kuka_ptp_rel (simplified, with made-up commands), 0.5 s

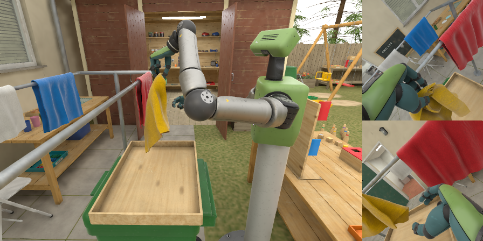R joints 29 36 -23 124 55 -47 83, 522 -51 1159, 9 97 -22, 100 -9 0, 51, tips 15 14 124, 23 79 125, 6 80 125, -10 40 66, -21 39 60. L joints 103 41 -54 100 71 -102 43, 543 186 1357, 15 -1 -99, -98 13 -15, 8, tips 12 -29 124, 23 -53 125, 2 -50 126, -10 -43 56, -22 -42 51. Camera 217 979 1473, 26 -90 -36, -96 -27 -1

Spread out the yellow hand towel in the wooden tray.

R: GRIP(50.8)
L: PTP_REL {A1 5.15, A2 -3.04, A3 1.01, A4 -7.60, A5 1.17, A6 -1.52, A7 -5.90}
L: GRIP(0.0)
